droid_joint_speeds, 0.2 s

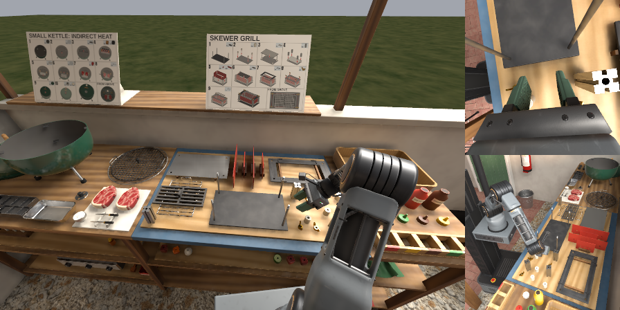R joints 36 40 100 38 65 40, 462 -165 81, 11 61 -79, 98 -18 -1, 46. Torso joints 460. Base. Camera 25 158 718, 77 -7 -63, -9 -100 0

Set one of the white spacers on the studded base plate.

[-0.02, -0.04, -0.05, -0.18, 0.08, -0.03, 0.62, 0.000, 0.000, 0.000, 0.00]
